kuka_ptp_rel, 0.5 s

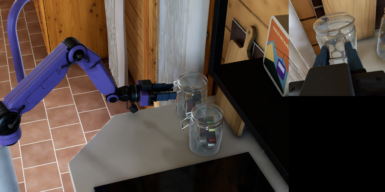R joints 12 -76 56 101 -151 64 169, 466 458 109, 78 62 -9, 62 -78 0, 38. Camera 1033 -802 1173, -37 69 -62, 88 47 0

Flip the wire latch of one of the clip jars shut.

PTP_REL {A1 -6.12, A2 7.78, A3 -13.04, A4 1.88, A5 13.48, A6 -30.03, A7 -14.68}
GRIP(27.0)
